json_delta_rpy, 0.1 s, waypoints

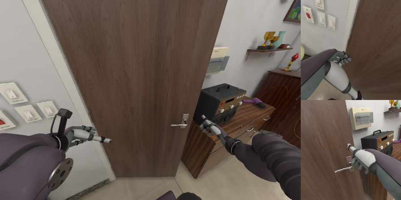R 270 -431 1125, 70 36 -61, 58 -79 19, 0, tips 71 109 89, 22 80 119, 5 84 127, -13 77 120, -31 68 103. L 385 30 1227, 20 -71 -67, -85 -47 23, 114, tips 15 24 137, 21 -109 141, 4 -109 141, -13 -110 136, -28 -111 118. Camera 50 -39 1568, 77 -37 -53, -43 -90 0

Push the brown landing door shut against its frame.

{"right": {"position": {"x": 51.2, "y": 5.7, "z": -20.5}, "rotation": {"roll": -10.3, "pitch": -3.2, "yaw": 6.6}, "thumb": {"thumb_x": 0.2, "thumb_y": -0.4, "thumb_z": 0.1}, "index": {"index_x": 0.3, "index_y": -0.3, "index_z": -0.3}, "middle": {"middle_x": 0.0, "middle_y": -0.1, "middle_z": 0.0}, "ring": {"ring_x": 0.3, "ring_y": 0.4, "ring_z": 0.6}, "little": {"little_x": 0.0, "little_y": -0.1, "little_z": 0.0}}, "left": {"position": {"x": 0.7, "y": 0.3, "z": -0.1}}}
